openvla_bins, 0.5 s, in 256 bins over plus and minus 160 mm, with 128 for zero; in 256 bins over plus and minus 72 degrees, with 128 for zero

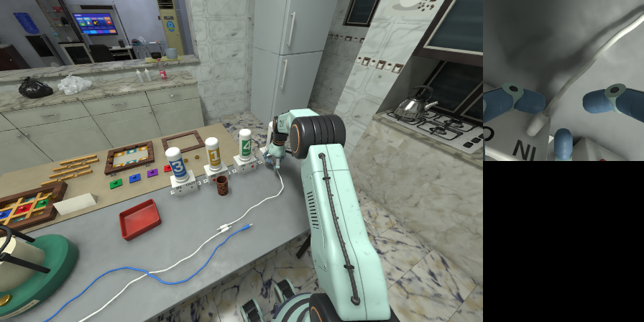R 181 20 891, 0 73 68, -86 35 -37, 38, tips 0 -27 133, 24 14 133, -23 13 133. Base. Camera 678, 0 -73 -68

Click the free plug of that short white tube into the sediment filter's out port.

100 132 53 128 119 120 141 128 112 138 142 137 139 114 137 139 128 128 128
